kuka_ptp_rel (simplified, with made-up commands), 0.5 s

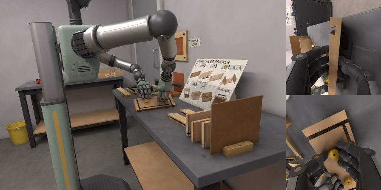R joints 101 53 -118 118 -40 8 -89, 478 -118 860, 7 52 -85, -44 -75 -50, 22, tips 0 -20 145, 23 15 147, 0 20 147, -23 15 146. L joints 67 43 -93 113 -31 14 52, 396 -64 856, -18 -85 -50, 10 49 -87, 12, tips 0 16 145, 23 -14 146, 0 -14 146, -23 -13 146. Torso joints 679. Base. Camera -29 -1110 1141, 35 91 -22, 92 -38 -7

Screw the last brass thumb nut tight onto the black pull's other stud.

R: PTP_REL {A1 -0.86, A2 0.35, A3 1.19, A4 -0.34, A5 -0.83, A6 0.52, A7 8.01}
R: GRIP(0.7)
R: SET_thumb({thumb_x 0.0, thumb_y 19.3, thumb_z -10.0})
R: SET_index({index_x 0.0, index_y -10.1, index_z -3.8})
R: SET_middle({middle_x 0.0, middle_y -14.3, middle_z -5.4})
R: SET_ring({ring_x 0.0, ring_y -9.0, ring_z -3.9})
L: PTP_REL {A1 0.02, A2 -0.05, A3 0.00, A4 0.02, A5 -0.01, A6 -0.06, A7 0.05}
L: GRIP(0.0)
